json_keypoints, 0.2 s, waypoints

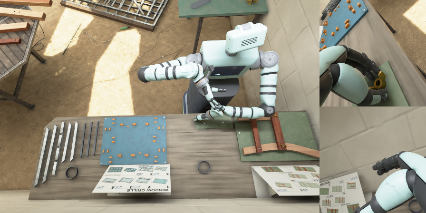R 375 -118 1336, 23 91 -34, 97 -25 -1, 81, tips 13 -10 103, 18 89 104, 3 90 105. L 335 -155 868, 0 1 -100, -17 98 1, 25, tips 12 -21 104, 20 -59 105, 5 -58 105. Base. Camera 707 -390 2136, -36 -4 -93, 1 100 -5
{"right": {"points": [347.9, -227.0, 1377.7, 326.7, -105.3, 1336.7, 424.2, -130.1, 1336.1], "thumb": [12.6, -10.4, 103.3], "index": [17.8, 89.0, 104.3], "middle": [3.4, 89.6, 105.3]}, "left": {"points": [335.0, -156.0, 988.5, 331.2, -132.5, 868.7, 339.0, -177.1, 868.3], "thumb": [12.1, -20.6, 104.0], "index": [20.0, -58.7, 105.3], "middle": [5.0, -58.3, 104.9]}, "base": [0.0, 0.0, 0.000]}

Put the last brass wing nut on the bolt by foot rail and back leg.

{"right": {"points": [347.6, -226.6, 1377.6, 326.8, -104.8, 1336.9, 424.2, -130.1, 1335.9], "thumb": [12.6, -10.3, 103.3]}, "left": {"points": [335.9, -155.6, 988.8, 331.7, -136.2, 868.9, 338.5, -173.3, 868.6], "thumb": [13.1, -24.6, 104.0], "index": [20.0, -53.7, 105.3], "middle": [5.0, -54.3, 104.9]}, "base": [0.5, 0.1, 0.000]}
